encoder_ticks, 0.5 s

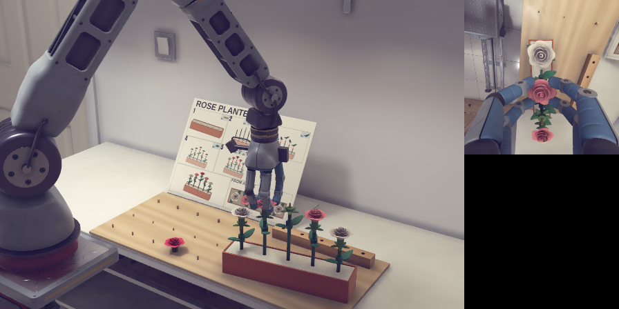R joints 33 29 116 -2 34 -42, 640 -275 197, 0 -3 -100, 98 19 0, 19, tips 20 -17 146, 18 18 146, -18 19 146, -18 -19 146. Torso joints 499. Base. Camera -416 -927 802, 76 53 -37, 57 -82 0
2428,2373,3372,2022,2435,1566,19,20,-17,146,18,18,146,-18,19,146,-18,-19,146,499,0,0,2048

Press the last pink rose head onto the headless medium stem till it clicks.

2428,2379,3373,2021,2428,1567,25,19,-20,145,18,21,145,-18,22,145,-18,-21,145,499,0,0,2048
